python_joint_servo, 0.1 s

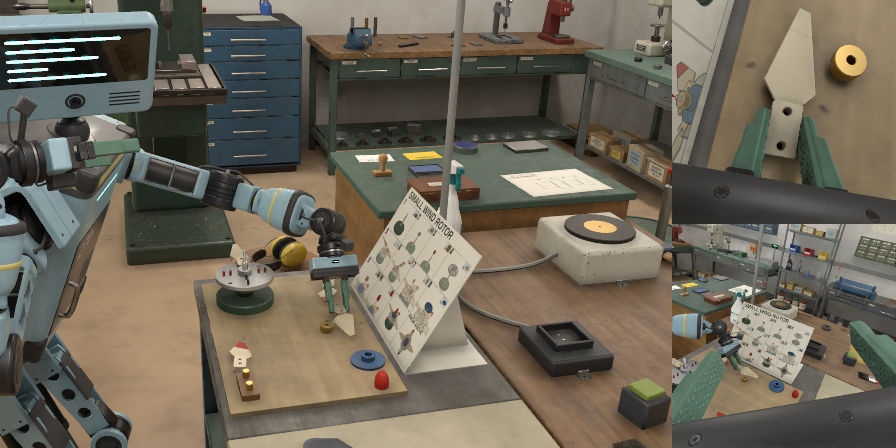R joints 48 69 58 121 -64 85 -17, 286 -408 548, 79 61 -7, 58 -70 42, 110. L joints 89 15 -69 51 -87 62 -52, 661 51 29, 14 -59 -80, -97 -24 0, 25. Torso joints 450. Base. Camera 610 -1607 933, 2 92 -38, 100 -1 3
right.servo_j([0.831, 1.198, 1.007, 2.104, -1.115, 1.484, -0.288])
right.gripper.move(0.110)
left.servo_j([1.557, 0.266, -1.208, 0.883, -1.521, 1.079, -0.906])
left.gripper.move(0.025)
torso.move(0.450)
base.move(0.000, 0.000, 0.000)

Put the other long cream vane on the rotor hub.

left.servo_j([1.563, 0.271, -1.208, 0.895, -1.520, 1.085, -0.895])
left.gripper.move(0.000)
